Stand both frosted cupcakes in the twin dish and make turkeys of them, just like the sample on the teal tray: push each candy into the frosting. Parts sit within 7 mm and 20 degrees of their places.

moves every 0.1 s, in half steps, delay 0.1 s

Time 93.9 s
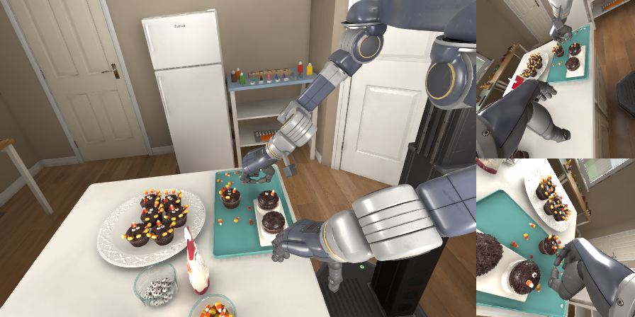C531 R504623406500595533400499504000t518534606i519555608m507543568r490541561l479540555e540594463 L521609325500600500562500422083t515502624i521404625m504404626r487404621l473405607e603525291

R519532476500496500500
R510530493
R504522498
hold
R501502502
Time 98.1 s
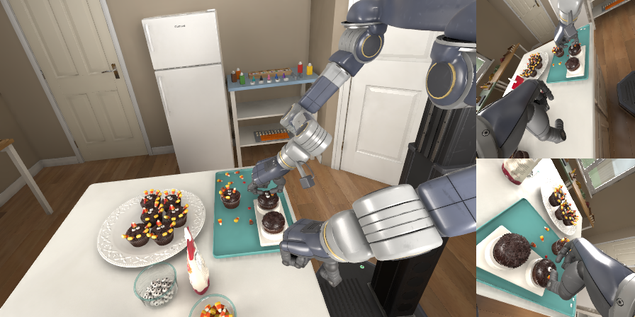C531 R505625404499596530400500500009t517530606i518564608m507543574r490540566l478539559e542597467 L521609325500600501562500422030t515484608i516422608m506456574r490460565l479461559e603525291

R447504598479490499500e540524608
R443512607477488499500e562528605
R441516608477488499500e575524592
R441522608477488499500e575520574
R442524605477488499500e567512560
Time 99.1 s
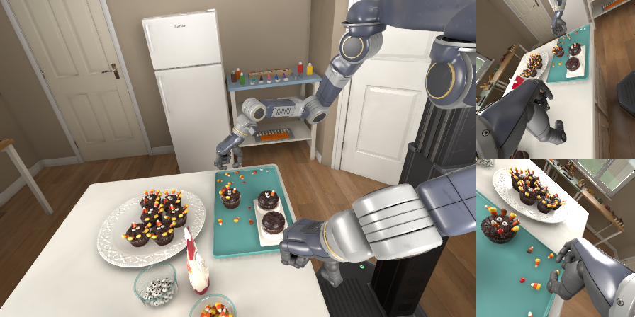C531 R475637454502600491402500479009t517530606i518564608m507543574r490540566l478539559e567603502 L521609325500600500562500422031t516485608i516421608m506456574r490460566l479461559e603525291

R492530515
R501520502
hold
hold
hold
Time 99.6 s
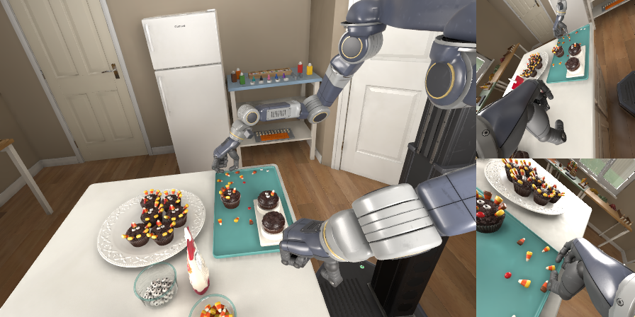C531 R473643457503599488402500478009t517530606i518564608m507543574r490540566l478539559e568603502 L521609325500600500562500422031t516485608i516421608m506456574r490460566l479461559e603525291

hold
R500508500498496501500t500505500i501495500
R498516501498492501500e495494507
R498512501i500495500
Ri500495500
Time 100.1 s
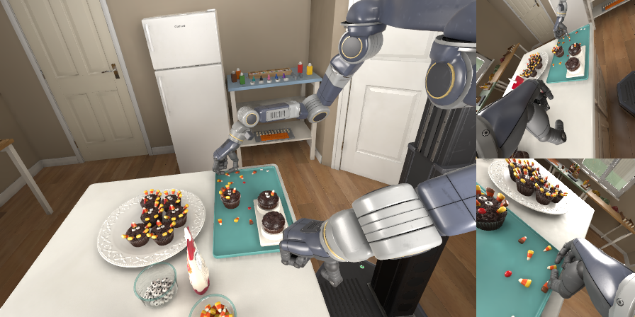C531 R473645457503599488403500475002t518534606i518559608m507543574r490540566l478539559e567603503 L521609325500600500562500422031t516485608i516421608m506456574r490460566l479461559e603525291

Rt500501500i500495500
Rt500501500i500497500
Rt500499499i500499499
Rt500500498i500499498m500500498r500501498l501500498
Rt500503498i500497498m500500497r500500497
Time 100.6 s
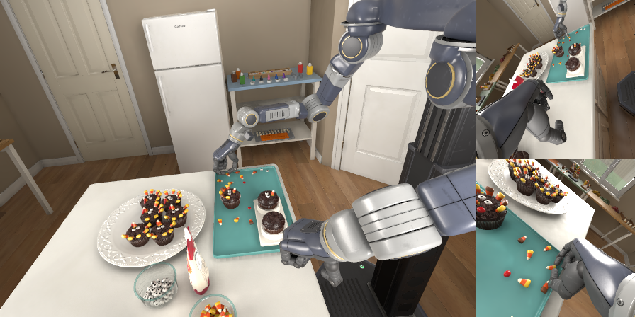C531 R473645457503599488403500475001t517534606i519556608m507543573r490540565l478539559e567603502 L521609325500600500562500422031t516485608i516421608m506456574r490460566l479461559e603525291

R503498501t500502499m500500497l501500497
R503490501m500500497r500500497
R503484501l500501498
R501488502m500501498
Rr500501499
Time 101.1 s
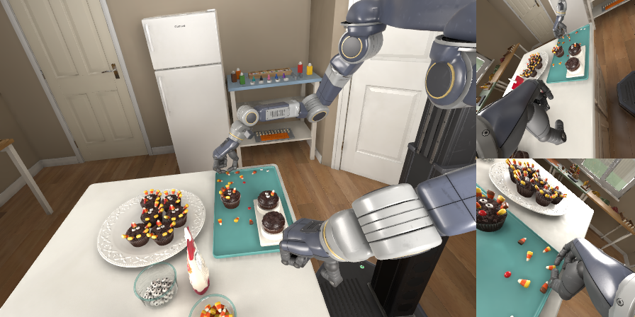C531 R473643457503599488403500475001t517534606i519556608m507544569r490540561l479540555e567602503 L521609325500600500562500422031t516485608i516421608m506456574r490460566l479461559e603525291

hold
hold
R504482495504496503500t501503499i501496498m500500499r499501499l500500499 Lt501492499i501508500
R509466486507492505500i501495498m500500498r499501498 Lt502489499i502512500
R516460467511484512500t501504498m500500497l500501498
R524462447516476518500t500504498r500501498 Lt501491499
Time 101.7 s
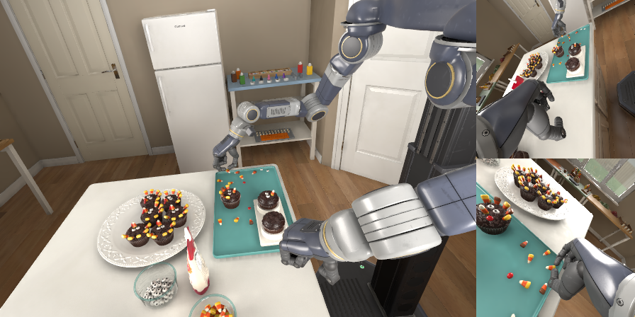C531 R474637453499600493405497469001t518534607i519556608m507544567r490542559l478540554e567602503 L521609325500600500562500422017t517476607i517432608m506456574r490460566l479461559e603525291

R531464430522468525500m500500498r500501498l500501498e498502496 Lt500498500i500501499
R537466420524462528500e498502496 Lt499504499i500503498m500500499r500500499l500500499
R540470416523458531500e503506492 Lt500503500i500503500m499500500r499500500l501500500
R540474416520458535500e504506491 Lt500498500m500500501r500500501
R541476418517458536500 Lt501496500m500500501r500500501l500500501
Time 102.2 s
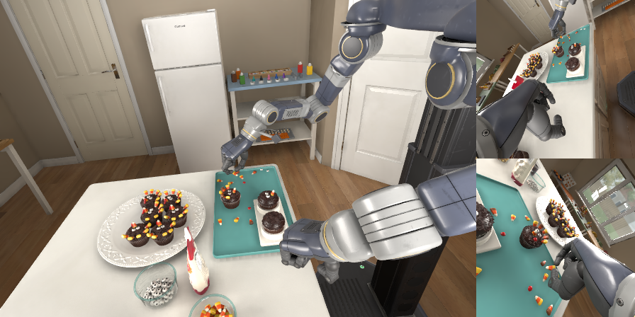C531 R482629432471595508425483436001t517534607i519556608m507544565r490543558l478541552e567604501 L521609325500600500562500422014t517475607i518435608m506457574r490460566l479461559e603525291

R541478418514456536500 Lt501496500
R541482420512454536500 Lt500499499i500502499m500500499r500500499l500500499
R542486421511454537500 Lt500498500i500500499m500499500l501500500
R543492428508454537500 Lt500499499i500502499m500500499l500500499
R544500437505458531500 Lt500497499i500503499m500500497r500500497l500500498
